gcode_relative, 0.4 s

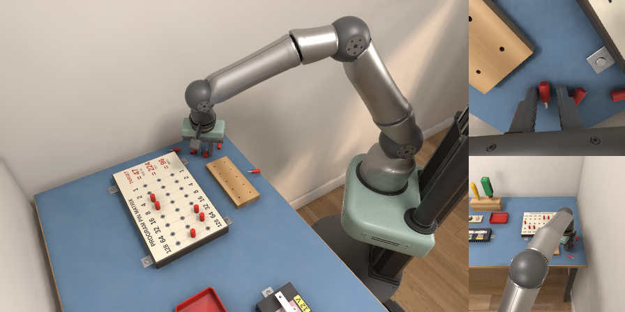R 578 202 835, 5 -17 -98, 97 26 0, 22. Base. Camera 299 847 1499, 20 -69 -70, -95 -31 3

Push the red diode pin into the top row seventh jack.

G91 G1 X-1.7 Y7.0 Z3.1 A-17.9 B-4.5 C0.6 S22.5
